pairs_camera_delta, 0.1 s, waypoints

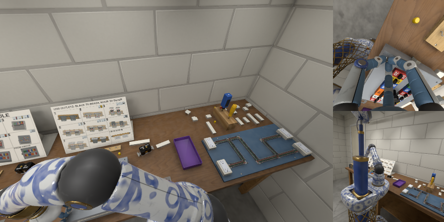R -412 423 515, 0 74 67, -26 -65 72, 3, tips 0 -15 146, 6 4 146, -5 4 146. Base. Camera 1624, 0 -74 -67

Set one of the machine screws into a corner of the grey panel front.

position x=+0 y=+2 z=+2 grip=-3 thumb thumb_x=+0 thumb_y=+8 thumb_z=-4 index index_x=-4 index_y=-6 index_z=-3 middle middle_x=+4 middle_y=-5 middle_z=-3 | base forward=+0 left=+0 turn_left=+0.0
